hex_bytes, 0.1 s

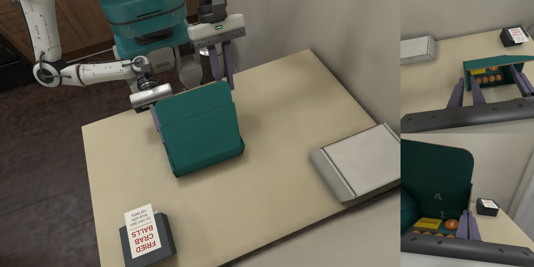R -133 560 257, 33 20 -92, -94 1 -33, 2. L 45 464 371, 17 84 -51, -95 0 -32, 20. Camera 1471, -5 90 44, 100 5 0

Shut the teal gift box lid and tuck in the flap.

800800800800800800FFF84581F7197B17C6942889
